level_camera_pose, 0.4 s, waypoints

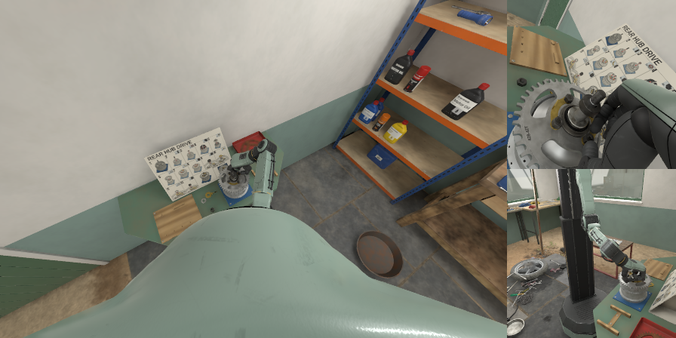R -80 851 507, -8 100 2, -99 -8 14, 5, tips 22 39 128, 24 74 131, 8 52 89, -13 48 79. Base. Head -3 58. Camera 992, 0 85 53, 100 0 0
R480713377492600502401492514005t500500500i500500500m500500500r500500500 B500500500 E500500

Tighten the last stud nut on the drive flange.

R480713377492600502402492516000t500504501i501495500
